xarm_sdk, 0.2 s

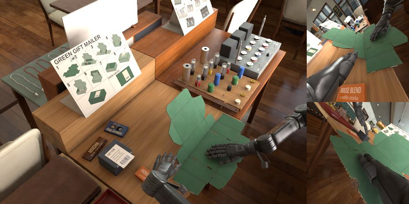R 451 -2 737, 26 17 -95, 79 54 31, 32, tips 56 104 74, 27 146 92, 5 155 100, -17 145 97, -39 123 86. L 602 287 833, 4 -13 -99, -33 94 -14, 30, tips 55 -104 74, 27 -144 96, 4 -153 102, -17 -145 97, -40 -123 85. Base. Camera 307 773 1858, 43 -56 -70, -79 -61 0
right.set_servo_cartesian([450.7, -2.0, 737.0, 162.2, 0.5, 124.2])
right.set_gripper_position(282)
right.move_thumb(55.7, 103.6, 74.4)
right.move_index(27.4, 146.3, 91.8)
right.move_middle(4.9, 154.6, 100.0)
right.move_ring(-17.0, 145.4, 96.9)
right.move_little(-39.5, 122.9, 85.6)
left.set_servo_cartesian([601.9, 287.4, 833.2, -172.0, -0.2, -160.9])
left.set_gripper_position(264)
left.move_thumb(55.4, -103.8, 74.2)
left.move_index(26.9, -143.9, 96.3)
left.move_middle(4.3, -153.3, 101.7)
left.move_ring(-17.5, -144.6, 97.1)
left.move_little(-39.9, -122.7, 85.3)
base.move(0.0, 0.0, 0.0)

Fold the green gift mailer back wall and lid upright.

right.set_servo_cartesian([449.2, -6.6, 783.0, 176.9, -0.3, 121.2])
right.set_gripper_position(234)
right.move_index(27.4, 144.3, 94.8)
right.move_middle(6.9, 143.6, 112.0)
right.move_ring(-17.5, 141.3, 101.1)
right.move_little(-39.0, 122.0, 85.7)
left.set_servo_cartesian([612.5, 280.8, 797.5, -173.6, -0.3, -161.4])
left.set_gripper_position(259)
left.move_thumb(55.6, -103.7, 74.2)
left.move_middle(4.3, -152.5, 102.4)
left.move_ring(-17.4, -144.7, 97.0)
left.move_little(-40.0, -123.3, 85.2)
base.move(0.1, 0.1, 0.0)
